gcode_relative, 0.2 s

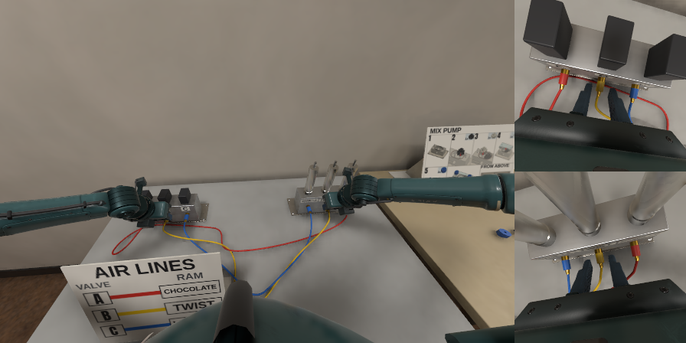R 498 -314 77, 46 -1 -89, 0 -100 1, 30. L 504 287 76, 43 0 -90, -1 -100 -1, 30. Base. Camera 115 -8 578, 77 -7 -63, -9 -100 0

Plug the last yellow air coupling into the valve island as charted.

T1 G91 G1 X-20.2 Y-9.0 Z29.2
T2 G91 G1 X-13.2 Y7.9 Z34.2
